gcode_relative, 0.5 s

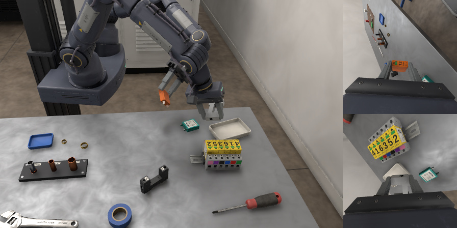R 568 -419 962, 37 5 -93, -90 26 -35, 49. L 404 -316 978, -52 -61 -60, 46 39 -80, 44. Camera 444 -1119 1525, -1 77 -63, 100 5 4

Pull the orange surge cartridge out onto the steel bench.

T1 G91 G1 X13.6 Y11.4 Z-18.0 A1.2 B8.1 C-17.3 S39.5
T2 G91 G1 X1.0 Y-8.3 Z-31.3 A-2.4 B-19.8 C-7.0 S34.1
